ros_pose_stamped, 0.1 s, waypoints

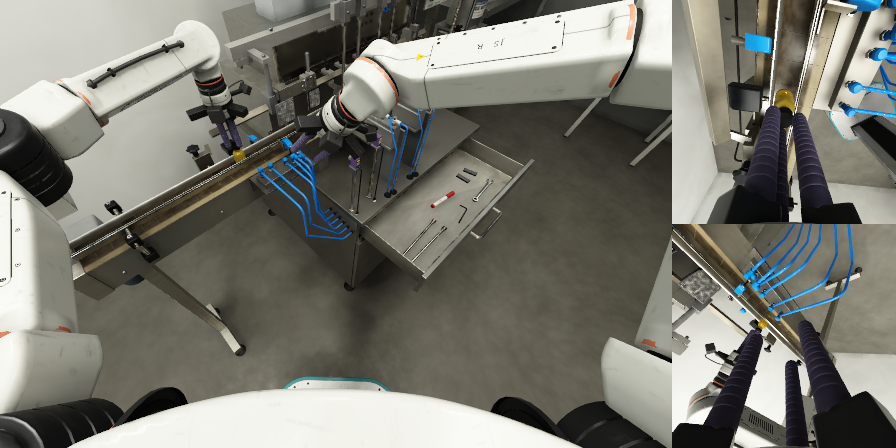R 610 74 1111, 33 52 -79, -44 -66 -62, 50. L 753 306 1010, 2 -1 -100, -40 -92 0, 19. Camera 121 0 1514, 57 1 -82, 2 -100 0
right_pose: {position: {x: 0.6099, y: 0.0740, z: 1.1105}, orientation: {x: -0.906, y: 0.271, z: -0.088, w: 0.314}}
right_gripper: {position: 0.0498}
left_pose: {position: {x: 0.7530, y: 0.3061, z: 1.0096}, orientation: {x: 0.979, y: -0.202, z: 0.010, w: 0.003}}
left_gripper: {position: 0.0191}

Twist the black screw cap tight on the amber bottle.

right_pose: {position: {x: 0.6131, y: 0.0743, z: 1.1086}, orientation: {x: -0.907, y: 0.272, z: -0.089, w: 0.308}}
left_pose: {position: {x: 0.7532, y: 0.3107, z: 0.9946}, orientation: {x: 0.979, y: -0.206, z: 0.001, w: -0.001}}
left_gripper: {position: 0.0098}
